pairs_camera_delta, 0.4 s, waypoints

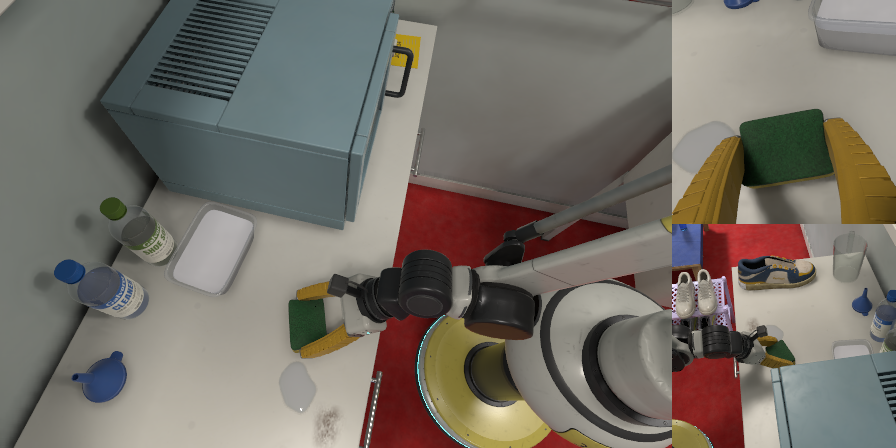R -57 181 666, -70 38 61, -11 -90 43, 81. Camera 703, 1 -43 -90

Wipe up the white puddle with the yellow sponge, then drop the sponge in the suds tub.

position x=-5 y=+30 z=-12 rotation rx=-0.2 ry=+0.2 rz=+0.0 grip=-2
